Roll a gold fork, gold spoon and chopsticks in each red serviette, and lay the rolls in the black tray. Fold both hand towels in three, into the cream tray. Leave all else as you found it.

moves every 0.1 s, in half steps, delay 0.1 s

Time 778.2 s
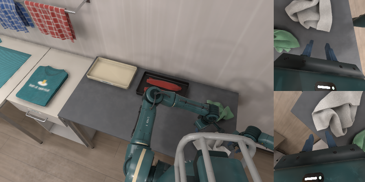C557 R624760322500600500435500576040e672678271 L582753346499600500410500456040e509679356

hold
hold
hold
hold
hold
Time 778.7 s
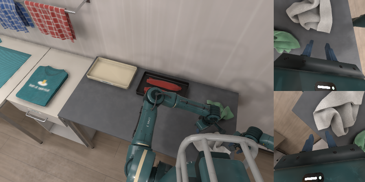C557 R625760321500600500435500576040e673678270 L583753345500600500410500456040e511679355

hold
hold
R499510503500498500497 L502514493500502500497
R498520505500494500494 L504526488500506500493
R498528505500494500500 L504536483500508500500
R498530507500494500497 L505540481500508500500
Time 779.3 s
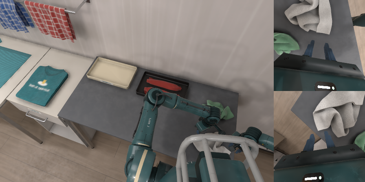C557 R624762322500600500433500574034e672679272 L583757343500600500409500459033e512681355

R497532508500494500500 L507542480500506500500
R496530506500494500500 L506540483500506500497
R498528505 L503538486
R499526503500498500500 L503532490499502498500
R500524500 L500528496
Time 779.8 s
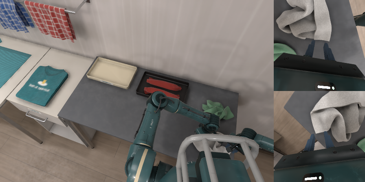C557 R623771324500600500430500571031e671683276 L585768339500600500407500464030e516688355

R500520500 L500526500e504508499
R500518500 L500524500
R500518500 L500522500
R500518500 L500522500
R500516500 L501520502
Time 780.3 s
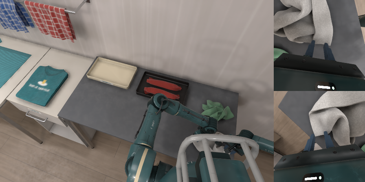C557 R624776323500600500430500571031e671685277 L585774338500600500407500464030e517690354

R501514502 L500516500
R500514500 L500514500
R500512500 L500512500
R500508500500500500497 L500510500
R500504500500500500509 L500506500
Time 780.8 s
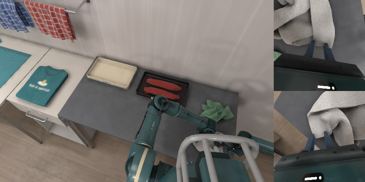C557 R623780324500600500430500571031e670687278 L585779338500600500407500464030e517693354

L500504500
hold
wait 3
L500502500
R502504499500500500497 L500504500501500502497
R500504500
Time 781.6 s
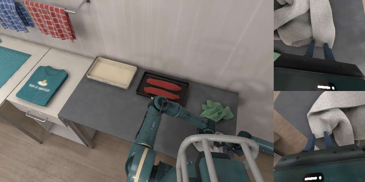C557 R623780324500600500430500571030e670687278 L585779338500600500407500464031e517694354

hold
hold
R500504500500500500496 L498502501500500500495
L497502499
R498504501500500500493 L496502500500500500493
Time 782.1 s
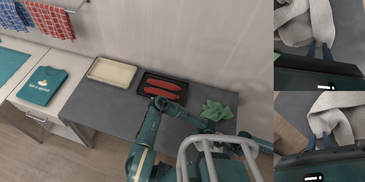C557 R623780324500600500430500571023e670687278 L585780338500600500407500464023e518694354

R497504503 L496502500
R497504503499500498493 L496502500500500500494
R497504503 L495502498
R497504503500498500497 L495502498500500500496
R497504503 L496502500
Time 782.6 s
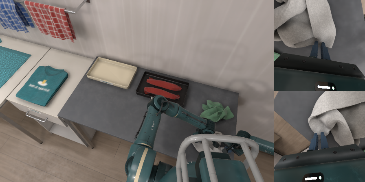C557 R622780325500600500429500571006e670687279 L583780338500600500407500464004e516693354

R497504503498500501497 L494502500500500500497
R495504504
R497504503500500500500 L496502500
hold
R500504500500500500497
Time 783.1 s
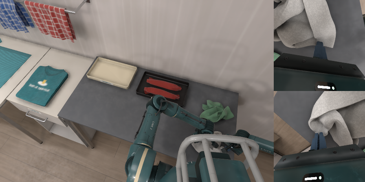C557 R622780325500600500429500571003e669688280 L582780337501600500407501464000e515693354

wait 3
R498504501
hold
R500504500
hold
hold
L500492500
L500482500
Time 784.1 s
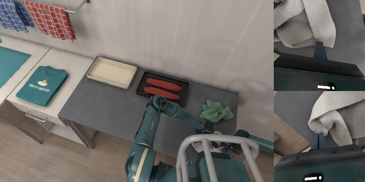C557 R621780326500600500429500571003e669688280 L582779337500600500407500464000e515693354

L500478500
L500478500500500500509
L498486501
L497492499500498500521
L495496498
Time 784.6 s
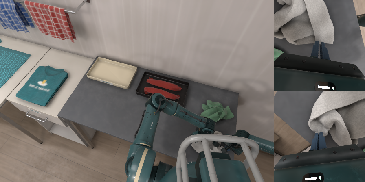C557 R621780326500600500429500571003e669688280 L582775337500600500407500463017e514690355

L493496498500496500511
L493498498
L496500500498498501500
L498504501
L500508500500498500500e504498499
